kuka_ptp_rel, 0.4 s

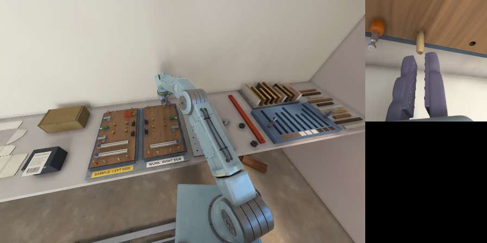R joints -22 65 15 46 -31 69 -29, 712 349 57, 15 14 -98, -67 74 0, 11. Torso joints 487. Base. Head 2 49. Camera 18 187 655, 65 2 -76, 3 -100 0

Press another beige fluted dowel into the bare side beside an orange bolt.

PTP_REL {A1 0.38, A2 0.99, A3 -0.02, A4 -0.98, A5 0.03, A6 0.03, A7 -0.65}
GRIP(0.3)
